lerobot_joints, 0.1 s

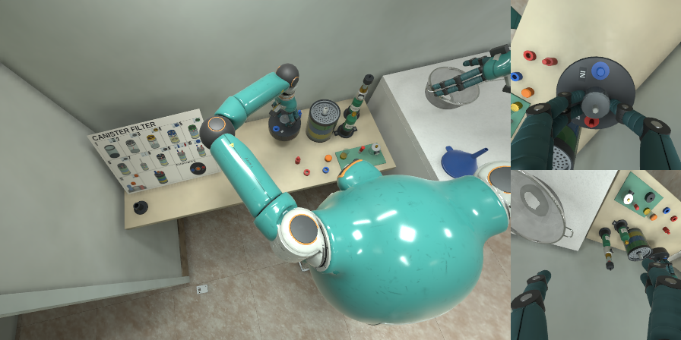R joints 88 122 -65 128 117 -57 -90, 379 -354 367, 51 28 -81, -47 88 0, 126, tips 0 -75 146, 12 74 147, -12 74 147. L joints 93 49 -82 89 -86 81 93, 499 131 157, 0 0 -100, 84 55 0, 33, tips 0 26 145, 12 -23 147, -12 -24 146. Torso joints 484. Base. Camera -29 295 988, 38 0 -93, -21 -97 -8
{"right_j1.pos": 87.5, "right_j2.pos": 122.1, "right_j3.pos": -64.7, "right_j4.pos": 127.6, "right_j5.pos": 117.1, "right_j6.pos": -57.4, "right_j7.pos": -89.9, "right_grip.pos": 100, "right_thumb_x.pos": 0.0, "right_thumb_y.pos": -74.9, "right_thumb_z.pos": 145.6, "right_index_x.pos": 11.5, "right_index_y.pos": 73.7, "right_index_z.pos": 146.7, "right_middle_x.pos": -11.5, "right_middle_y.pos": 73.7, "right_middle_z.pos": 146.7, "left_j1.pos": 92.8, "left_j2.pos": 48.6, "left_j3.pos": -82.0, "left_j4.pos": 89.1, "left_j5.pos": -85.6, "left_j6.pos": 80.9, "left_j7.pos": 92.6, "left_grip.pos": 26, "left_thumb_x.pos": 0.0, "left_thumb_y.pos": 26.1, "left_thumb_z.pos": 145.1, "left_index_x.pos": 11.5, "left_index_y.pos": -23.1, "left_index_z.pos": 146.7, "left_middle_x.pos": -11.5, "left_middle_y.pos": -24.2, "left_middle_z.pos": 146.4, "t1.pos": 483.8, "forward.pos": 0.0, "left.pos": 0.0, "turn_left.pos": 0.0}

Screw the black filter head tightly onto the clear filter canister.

{"right_j1.pos": 87.5, "right_j2.pos": 122.1, "right_j3.pos": -64.8, "right_j4.pos": 127.6, "right_j5.pos": 117.1, "right_j6.pos": -57.4, "right_j7.pos": -89.9, "right_grip.pos": 100, "right_thumb_x.pos": 0.0, "right_thumb_y.pos": -74.9, "right_thumb_z.pos": 145.6, "right_index_x.pos": 11.5, "right_index_y.pos": 73.6, "right_index_z.pos": 146.8, "right_middle_x.pos": -11.5, "right_middle_y.pos": 73.6, "right_middle_z.pos": 146.8, "left_j1.pos": 98.1, "left_j2.pos": 48.5, "left_j3.pos": -80.2, "left_j4.pos": 88.2, "left_j5.pos": -81.3, "left_j6.pos": 85.6, "left_j7.pos": 116.1, "left_grip.pos": 14, "left_thumb_x.pos": 0.0, "left_thumb_y.pos": -0.4, "left_thumb_z.pos": 134.5, "left_index_x.pos": 11.5, "left_index_y.pos": -2.3, "left_index_z.pos": 139.7, "left_middle_x.pos": -11.5, "left_middle_y.pos": -3.3, "left_middle_z.pos": 139.4, "t1.pos": 483.8, "forward.pos": 0.1, "left.pos": 0.2, "turn_left.pos": 0.0}
